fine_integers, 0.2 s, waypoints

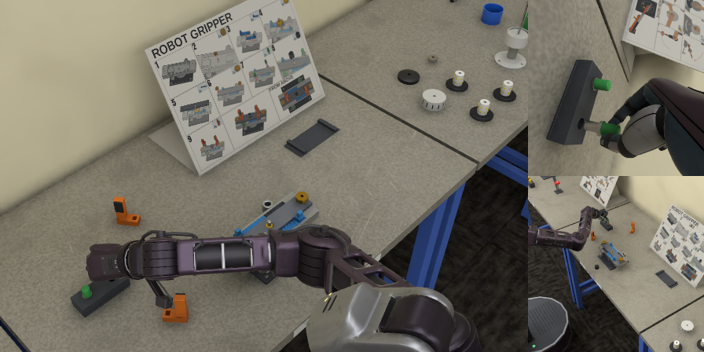R 667 -57 69, 59 -39 -71, 55 83 0, 3, tips 12 29 105, 13 51 105, 5 37 53, -8 34 48, -18 34 44. Base. Camera -63 313 1046, 49 -53 -70, -73 -68 0
66689,-5749,6855,6874,22709,-2820,279,1235,2854,10468,1298,5071,10539,542,3715,5317,-809,3448,4796,-1806,3419,4381,0,0,0

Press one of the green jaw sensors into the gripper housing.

65931,-8227,13441,6878,22718,-2829,93,1351,4150,10056,1474,3839,10118,542,3811,5230,-814,3454,4774,-1778,3417,4387,10,50,12
